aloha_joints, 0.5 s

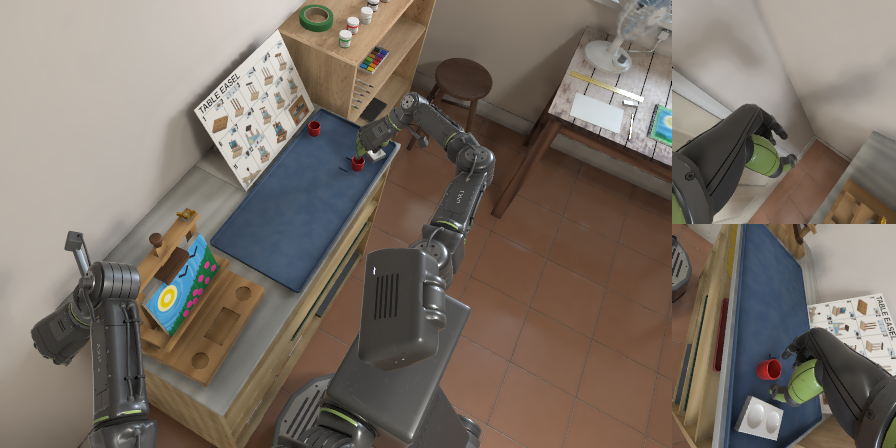R joints 69 91 -84 59 138 -70 -109, 367 -642 83, 22 -14 -97, 51 86 -1, 29, tips 15 17 124, 15 77 126, 6 44 74, -10 41 66, -22 39 59. L joints 137 38 -116 90 86 -98 110, 536 275 379, 19 -9 -98, -42 -91 0, 15, tips 15 -26 125, 15 -68 126, 6 -44 74, -10 -41 66, -21 -39 60. Torso joints 422. Base. Camera 49 358 1276, 19 -51 -84, -87 -49 10
[2.386, 0.671, -2.016, 1.579, 1.498, -1.707, 1.916, 0.16, 0.015, -0.026, 0.125, 0.015, -0.068, 0.126, 0.006, -0.044, 0.074, -0.010, -0.041, 0.066, -0.021, -0.039, 0.060, 1.212, 1.593, -1.469, 1.028, 2.411, -1.220, -1.907, 0.30, 0.015, 0.017, 0.124, 0.015, 0.077, 0.126, 0.006, 0.044, 0.074, -0.010, 0.041, 0.066, -0.022, 0.039, 0.059, 0.422, 0.000, 0.000, 0.000]

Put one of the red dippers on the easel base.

[2.386, 0.671, -2.016, 1.579, 1.498, -1.707, 1.915, 0.16, 0.015, -0.026, 0.125, 0.015, -0.068, 0.126, 0.006, -0.044, 0.074, -0.010, -0.041, 0.066, -0.021, -0.039, 0.060, 1.213, 1.594, -1.466, 1.039, 2.406, -1.214, -1.897, 0.30, 0.015, 0.017, 0.124, 0.014, 0.077, 0.126, 0.006, 0.043, 0.074, -0.010, 0.040, 0.065, -0.022, 0.040, 0.059, 0.422, 0.000, 0.000, 0.000]
